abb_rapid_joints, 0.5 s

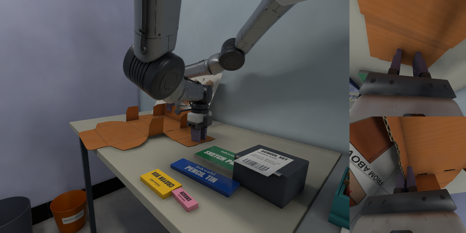R joints 46 20 -46 45 43 -73 -158, 637 -286 73, 8 0 -100, 13 99 1, 3. L joints 30 -12 -79 62 28 -81 75, 337 -170 15, 0 0 -100, 4 -100 0, 29. Torso joints 497. Base. Camera -85 368 260, 70 -67 -23, -69 -72 1
T_ROB_R: MoveAbsJ [45.9,20.1,-45.7,45.4,43.2,-72.7,-158.1], vmax, fine, tool0;
T_ROB_R: g_MoveTo 2.7;
T_ROB_L: MoveAbsJ [30.5,-11.9,-78.9,61.7,28.0,-80.6,75.1], vmax, fine, tool0;
T_ROB_L: g_MoveTo 28.6;
Set_torso [496.7];
Set_base [0.0,0.0,0.0];

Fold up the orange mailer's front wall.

T_ROB_R: MoveAbsJ [48.8,16.0,-46.2,34.3,43.7,-71.6,-161.9], vmax, fine, tool0;
T_ROB_R: g_MoveTo 0.0;
T_ROB_L: MoveAbsJ [30.0,-11.3,-79.2,61.5,27.8,-79.8,74.9], vmax, fine, tool0;
T_ROB_L: g_MoveTo 29.7;
Set_base [0.1,0.0,0.0];
